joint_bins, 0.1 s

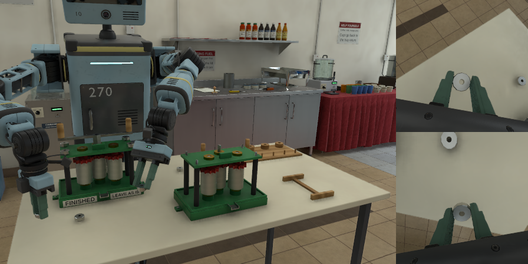R joints 88 35 -99 66 89 -73 -86, 558 -289 76, 0 0 -100, 89 46 0, 28. L joints 109 3 -137 63 -50 22 172, 627 -11 146, 38 -42 -82, -75 -67 0, 29. Torso joints 512. Base. Camera 1470 -199 540, -88 38 -27, 39 92 1

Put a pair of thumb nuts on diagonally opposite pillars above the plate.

128 128 128 128 128 128 128 0 135 138 131 137 129 132 122 0 128 128 128 128
